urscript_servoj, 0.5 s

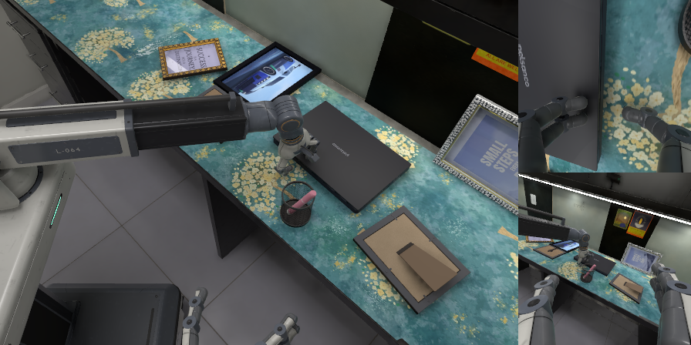R joints 25 98 37 78 -89 -10, 574 -148 344, 46 87 -20, 87 -38 31, 126, tips 0 -75 146, 12 74 147, -12 74 147. L joints 13 83 211 -7 -70 28, 708 353 21, 19 16 -97, -74 -63 -25, 42, tips 0 30 130, 12 -29 131, -12 -29 131. Torso joints 671. Camera 597 -303 908, 0 57 -82, 100 0 0
servoj([0.4303, 1.7101, 0.037, 1.3587, -1.5451, -0.1801]) # right
rq_move(0) # right
set_thumb([0.000, -0.075, 0.146]) # right
set_index([0.012, 0.074, 0.147]) # right
set_middle([-0.012, 0.074, 0.147]) # right
servoj([0.2334, 1.4553, 0.211, -0.1146, -1.2291, 0.4939]) # left
rq_move(169) # left
set_thumb([0.000, 0.030, 0.130]) # left
set_index([0.012, -0.029, 0.131]) # left
set_middle([-0.012, -0.029, 0.131]) # left
set_torso([0.671])

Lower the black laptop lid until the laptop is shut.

servoj([0.2236, 1.5322, 0.196, -0.1126, -1.3092, 0.4945]) # left
rq_move(119) # left
set_thumb([0.000, 0.041, 0.141]) # left
set_index([0.012, -0.042, 0.143]) # left
set_middle([-0.012, -0.042, 0.143]) # left
